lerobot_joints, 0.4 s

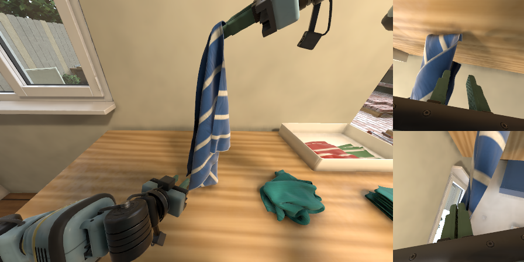R joints 152 38 -78 90 112 -53 -27, 563 -56 1306, 50 77 -41, -83 28 -49, 2. L joints 87 35 -73 136 10 -83 68, 501 51 909, 82 -32 -47, 36 93 -1, 30. Torso joints 352. Base. Head 0 32. Camera 222 0 1275, 85 0 -53, 0 -100 0
{"right_j1.pos": 151.5, "right_j2.pos": 38.1, "right_j3.pos": -78.4, "right_j4.pos": 90.2, "right_j5.pos": 111.8, "right_j6.pos": -52.7, "right_j7.pos": -27.3, "right_grip.pos": 2, "left_j1.pos": 87.3, "left_j2.pos": 34.7, "left_j3.pos": -73.2, "left_j4.pos": 135.5, "left_j5.pos": 9.6, "left_j6.pos": -82.6, "left_j7.pos": 67.7, "left_grip.pos": 27, "t1.pos": 352.2, "forward.pos": 0.0, "left.pos": 0.0, "turn_left.pos": 0.0, "pan.pos": 0.0, "tilt.pos": 31.9}

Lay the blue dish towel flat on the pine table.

{"right_j1.pos": 151.5, "right_j2.pos": 38.2, "right_j3.pos": -78.5, "right_j4.pos": 90.3, "right_j5.pos": 111.8, "right_j6.pos": -52.6, "right_j7.pos": -27.2, "right_grip.pos": 0, "left_j1.pos": 87.4, "left_j2.pos": 34.3, "left_j3.pos": -73.6, "left_j4.pos": 133.9, "left_j5.pos": 9.5, "left_j6.pos": -81.1, "left_j7.pos": 67.6, "left_grip.pos": 27, "t1.pos": 352.5, "forward.pos": 0.0, "left.pos": -0.1, "turn_left.pos": 0.0, "pan.pos": 0.0, "tilt.pos": 31.9}
